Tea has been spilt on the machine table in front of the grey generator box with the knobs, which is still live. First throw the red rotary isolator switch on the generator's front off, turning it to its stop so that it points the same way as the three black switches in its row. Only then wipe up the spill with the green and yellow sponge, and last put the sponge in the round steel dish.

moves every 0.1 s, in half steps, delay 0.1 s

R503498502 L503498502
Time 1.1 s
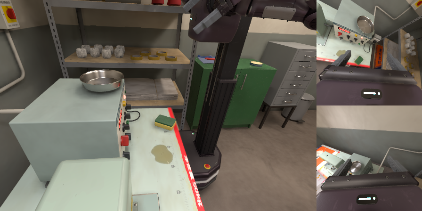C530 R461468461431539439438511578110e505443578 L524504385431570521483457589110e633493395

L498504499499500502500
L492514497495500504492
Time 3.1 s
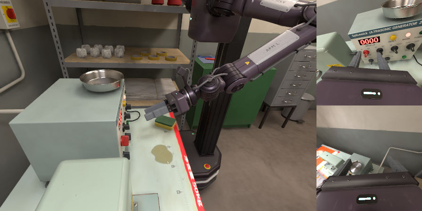C530 R461468461431540439438511578110e505443578 L493573355410539482493529595047e617500379

L495516496495500504500e382428423
L489522507496502505500e389462444
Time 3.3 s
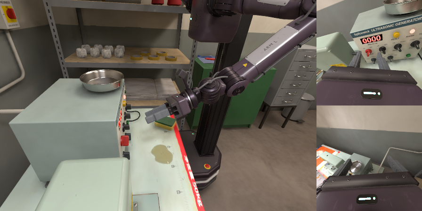C530 R461468462431539439438511578110e505443578 L494574353410538480493533594047e610493372

L490518503495502506500e421490468
L497514498494500505500e438500479
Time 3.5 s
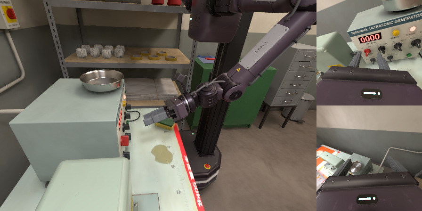C530 R460468461431540440438511578110e505443578 L492577354409536480493534594047e598488366

L501514496493500502500e438504482
L495526491488500506493
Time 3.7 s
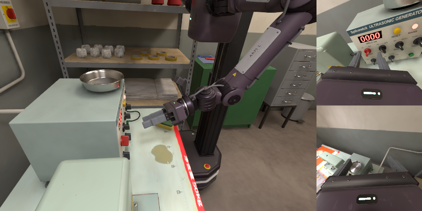C530 R460468461431540439438511578110e505443578 L492579353408535479493536593047e591488364

L482544481480500510500
L474546482480502510491
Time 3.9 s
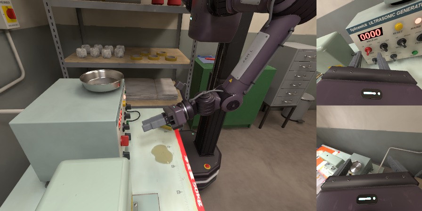C530 R461468462431539439438511578110e505443578 L491583351408531478492541591047e581489362

L476532492484502508500e430552509
L487514495491500505500
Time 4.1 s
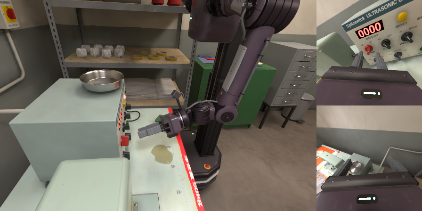C530 R460468461431540440438511578110e505443578 L488588349406526477492547588038e567496361

L500502500496500502500
hold
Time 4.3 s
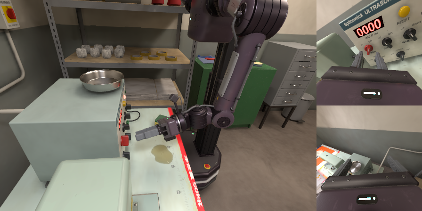C530 R460468461431540439438511578110e505443578 L486589348406524476491550586038e564500362

hold
L499500502
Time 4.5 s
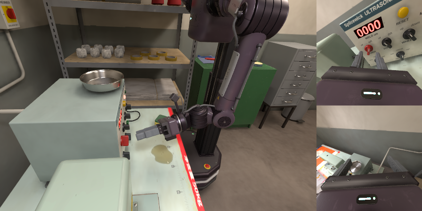C530 R461468462431539439438511578110e505443578 L487589349406524476491550586038e564500362

L496502499500500500496
L490506497
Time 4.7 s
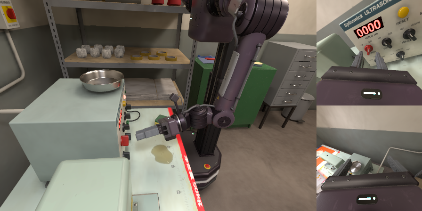C530 R461468461431539439438511578110e505443578 L486589349406524476491550586038e564500362

L481508495500500500492
L471510492e492516504
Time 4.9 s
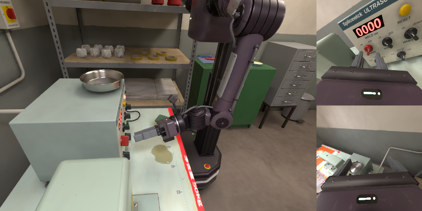C530 R460468461431540439438511578110e505443578 L485590348406524477491550586038e563501363

L469510491500502500491e492518504
L475508493e492514504
